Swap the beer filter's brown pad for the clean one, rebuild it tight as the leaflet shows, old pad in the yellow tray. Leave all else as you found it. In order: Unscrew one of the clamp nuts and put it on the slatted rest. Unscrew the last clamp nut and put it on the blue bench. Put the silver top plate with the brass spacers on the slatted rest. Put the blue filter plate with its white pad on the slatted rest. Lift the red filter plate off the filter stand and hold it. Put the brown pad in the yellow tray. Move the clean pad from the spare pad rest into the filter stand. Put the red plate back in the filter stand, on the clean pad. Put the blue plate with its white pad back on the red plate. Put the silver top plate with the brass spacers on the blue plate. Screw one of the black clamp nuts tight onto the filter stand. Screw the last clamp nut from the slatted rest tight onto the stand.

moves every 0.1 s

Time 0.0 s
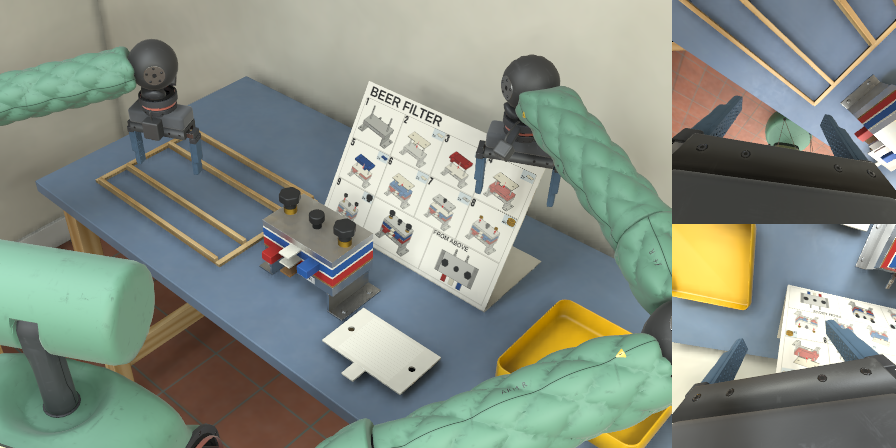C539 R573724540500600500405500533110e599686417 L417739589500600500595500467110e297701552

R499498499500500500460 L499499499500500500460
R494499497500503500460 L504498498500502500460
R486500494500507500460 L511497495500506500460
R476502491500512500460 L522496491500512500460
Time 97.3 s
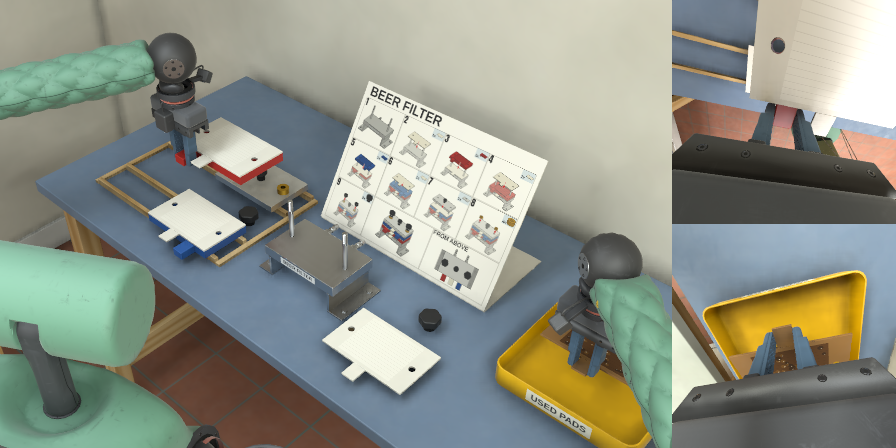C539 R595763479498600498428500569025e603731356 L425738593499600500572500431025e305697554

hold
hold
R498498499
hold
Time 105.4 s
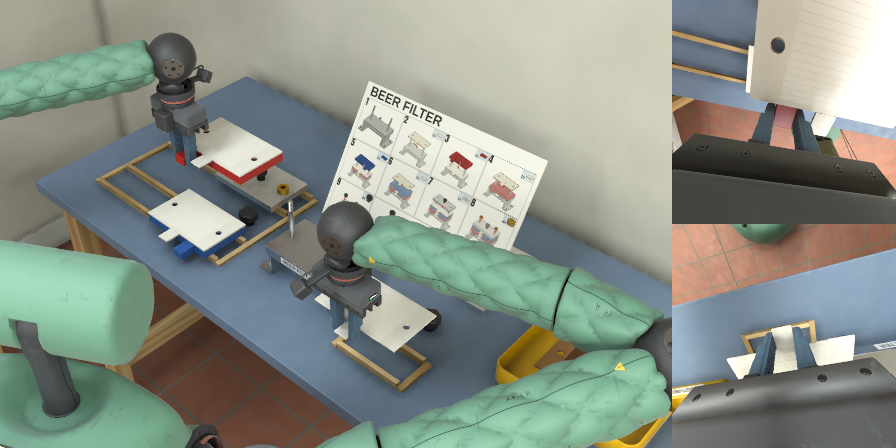C539 R500759500500600500428500569025e602704426 L424738593499600500572500431025e305697554

R491449514
R488457519e488477523
R484470528e484479533
R479481537e480483543
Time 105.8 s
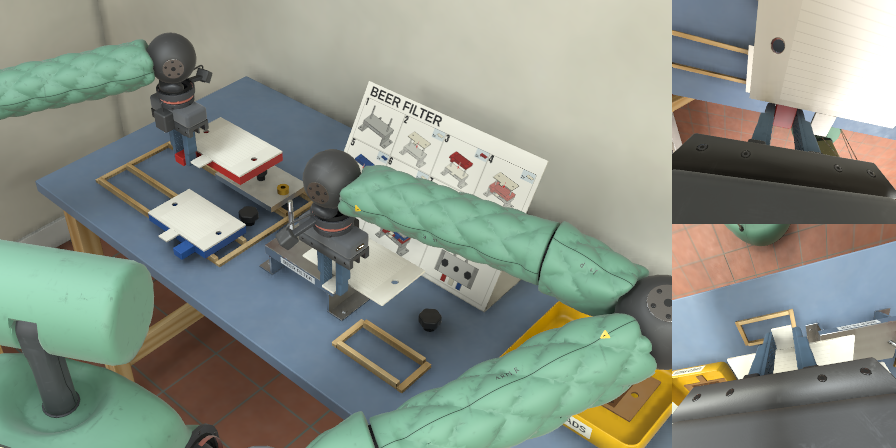C539 R494744510500600499428500569025e597694435 L424738593499600500572500431025e305697554

R475490543e477488549
R474493546e475491550
R473493547e473492550
R475493544e474494545
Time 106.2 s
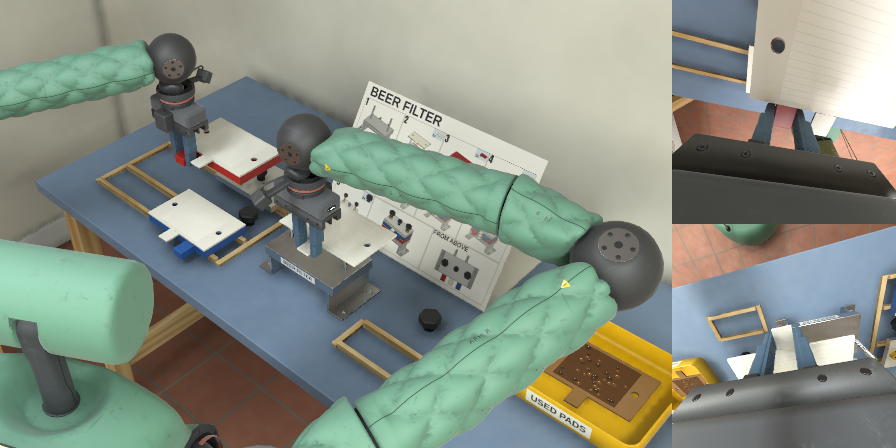C539 R484741530500600499428501569025e587688455 L424739593499600500572500431025e305697554

R476494542e473496543
R479500536
R486510526
R493513514
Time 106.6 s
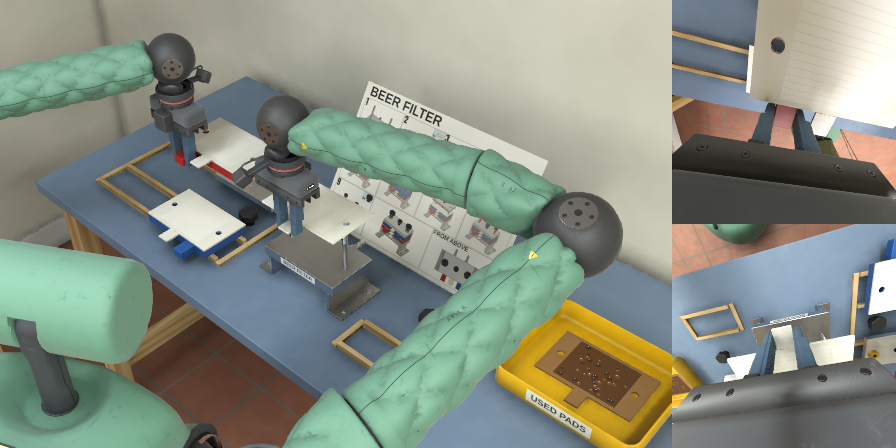C539 R476742543500600499428501569025e578687469 L424739593499600500572500431025e305697554

R498509504
R500502499501500500500
hold
hold
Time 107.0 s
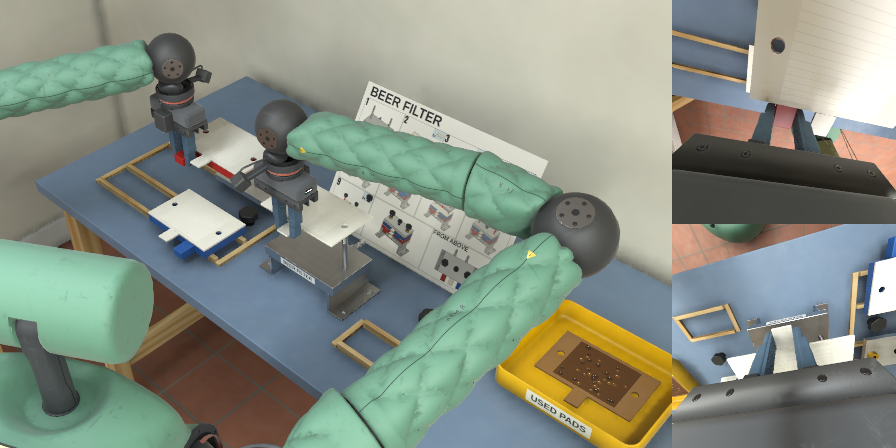C539 R475744545500600500428500569025e577688471 L424738593499600500572500431025e305697554

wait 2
R501499499
hold
R502499498
hold
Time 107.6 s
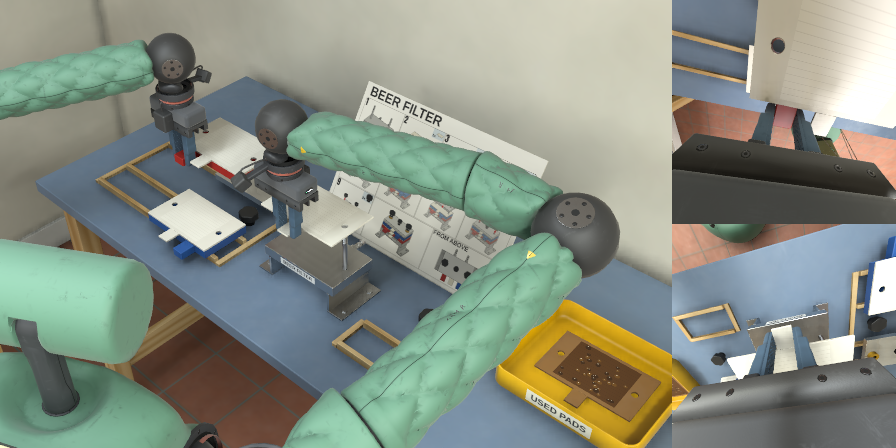C539 R476745545500600500428500569025e577688470 L424738593499600500572500431025e305697554

hold
hold
R501501499
R501503498500500501500
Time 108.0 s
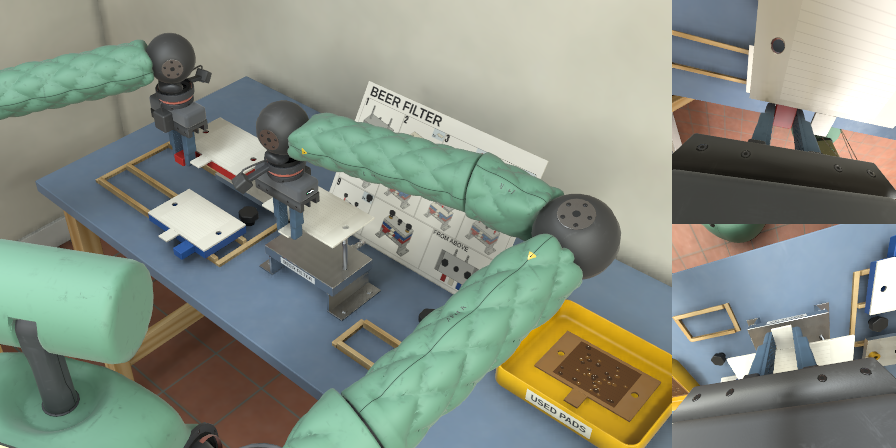C539 R476745545500600500428500569025e578688470 L424738593499600500572500431025e305697554

R500506498
R500507499
R500507499
R500506499
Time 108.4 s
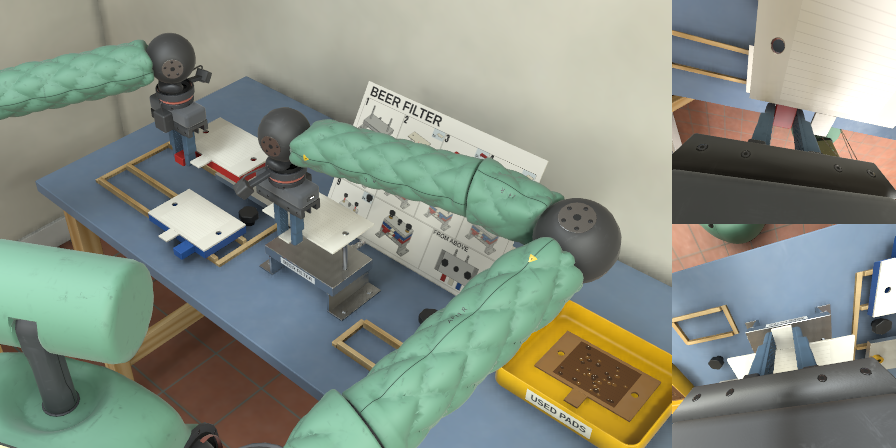C539 R476749545499600500428500569025e578690471 L424738593499600500572500431025e305697554

R501503498
hold
R500499498
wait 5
R500498499
hold
hold
hold
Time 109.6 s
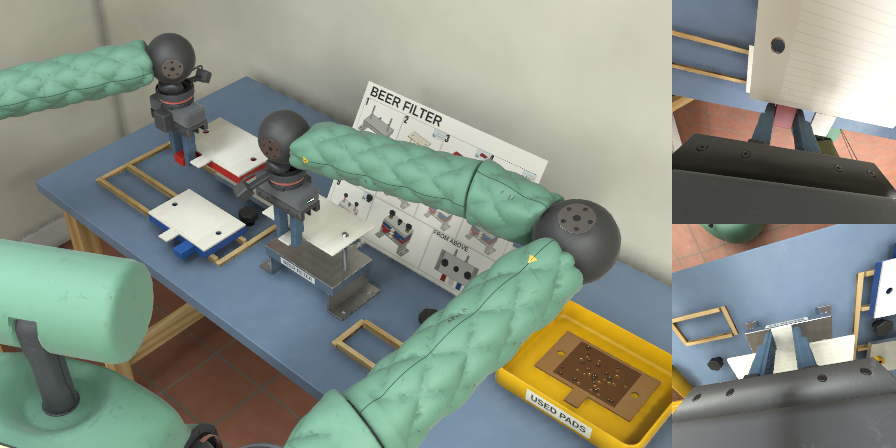C539 R476749545499600499428500569025e578691471 L424738593499600500572500431025e305697554

R500506499e499504504
R500514499e499507505
R500523499e500512506
R501529499
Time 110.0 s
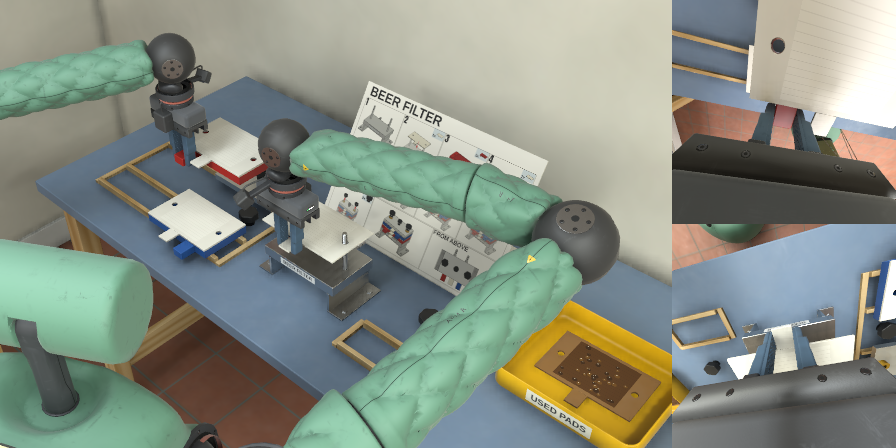C539 R476754545499600499428500569025e578693472 L424738593499600500572500431025e305697554

R501530499
R501527498
R500520498
R500511499
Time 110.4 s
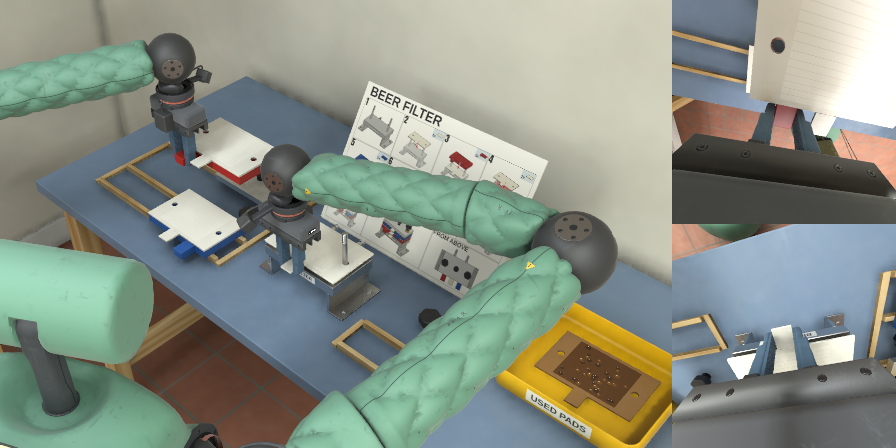C539 R476767545499600499428500569025e579699473 L424739593499600500572500431025e305697554

hold
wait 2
R501499499
hold
hold
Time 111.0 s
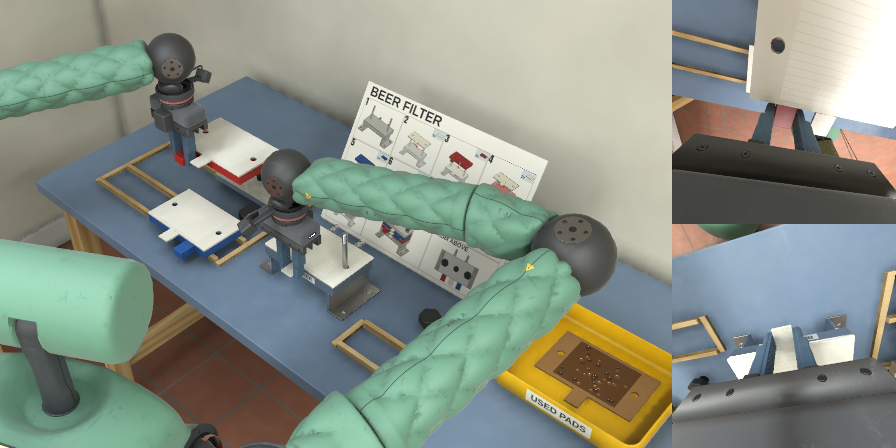C539 R476768545499600499428500569025e579700473 L424738593499600500572500431025e305697554

hold
R501499499500500500510
R501499499500500500509
hold
R500499499
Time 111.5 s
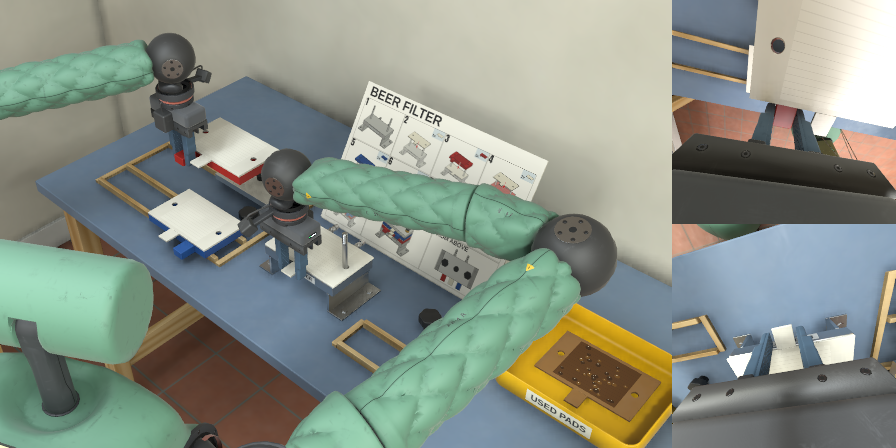C539 R476769545499600499428500569034e579700473 L424738593499600500572500431025e305697554

R500494499
R500485499
R505474497e499489496
R513466494
